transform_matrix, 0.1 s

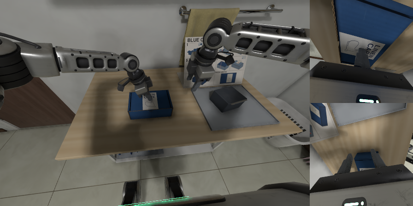R 478 -210 176, 21 1 -98, -98 -4 -21, 55. L 492 -19 87, 2 -34 -94, 100 2 1, 0. Base. Head -6 49. Camera 117 -7 473, 66 -7 -75, -10 -100 0
right matrix: 0.037 -0.977 0.209 0.478 -0.999 -0.037 0.007 -0.210 0.000 -0.209 -0.978 0.176; gripper: 0.055
left matrix: -0.013 1.000 0.017 0.492 0.941 0.018 -0.339 -0.019 -0.339 0.011 -0.941 0.087; gripper: 0.000
base: 0.000 0.000 0.000
head: -0.099 0.852

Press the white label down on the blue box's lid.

right matrix: 0.037 -0.977 0.208 0.478 -0.999 -0.036 0.007 -0.211 0.000 -0.209 -0.978 0.176
left matrix: -0.013 1.000 0.009 0.491 0.941 0.015 -0.338 -0.018 -0.338 0.004 -0.941 0.081
